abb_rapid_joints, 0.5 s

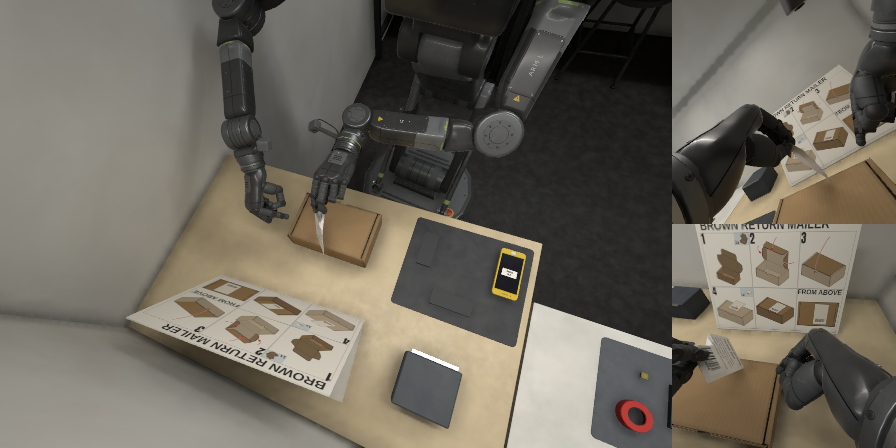R joints 69 41 -90 74 88 -28 41, 595 -155 922, -7 58 -81, 100 0 -9, 0, tips 21 44 80, 17 48 124, 6 44 74, -10 40 66, -22 38 60. L joints 45 3 -79 83 -42 -84 89, 556 -55 982, 76 11 -64, -64 -10 -77, 0, tips 16 -48 122, 25 -51 125, 6 -46 122, -10 -43 55, -22 -42 51. Torso joints 385. Base. Camera 764 217 1637, -27 -31 -91, -50 86 -14
T_ROB_R: MoveAbsJ [69.3,41.3,-89.6,73.8,88.2,-27.8,40.8], vmax, fine, tool0;
T_ROB_R: g_MoveTo 0.0;
T_ROB_R: Set_thumb [20.6,44.2,80.2];
T_ROB_R: Set_index [17.2,47.8,124.5];
T_ROB_R: Set_middle [6.0,43.9,74.2];
T_ROB_R: Set_ring [-9.7,39.8,66.1];
T_ROB_R: Set_little [-22.1,38.5,59.9];
T_ROB_L: MoveAbsJ [45.2,2.6,-78.5,82.7,-42.3,-83.5,88.7], vmax, fine, tool0;
T_ROB_L: g_MoveTo 0.0;
T_ROB_L: Set_thumb [16.3,-47.7,121.7];
T_ROB_L: Set_index [25.2,-50.8,124.6];
T_ROB_L: Set_middle [5.7,-46.0,122.4];
T_ROB_L: Set_ring [-10.3,-43.2,55.5];
T_ROB_L: Set_little [-21.9,-41.9,50.6];
Set_torso [384.9];
Set_base [0.0,0.0,0.0];

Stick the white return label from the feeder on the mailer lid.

T_ROB_R: MoveAbsJ [69.3,41.2,-89.6,73.7,88.2,-27.8,40.8], vmax, fine, tool0;
T_ROB_R: Set_thumb [20.5,44.1,80.2];
T_ROB_R: Set_index [17.1,48.4,124.9];
T_ROB_R: Set_middle [6.0,43.9,74.1];
T_ROB_R: Set_ring [-9.7,39.8,66.0];
T_ROB_R: Set_little [-22.1,38.5,59.8];
T_ROB_L: MoveAbsJ [45.1,0.9,-78.8,81.3,-42.7,-83.8,88.8], vmax, fine, tool0;
T_ROB_L: Set_thumb [13.2,-63.7,113.7];
T_ROB_L: Set_index [18.7,-34.2,115.8];
T_ROB_L: Set_middle [5.6,-43.6,121.3];
T_ROB_L: Set_ring [-10.6,-43.5,55.3];
T_ROB_L: Set_little [-21.4,-41.9,50.6];
Set_base [0.1,0.1,0.0];
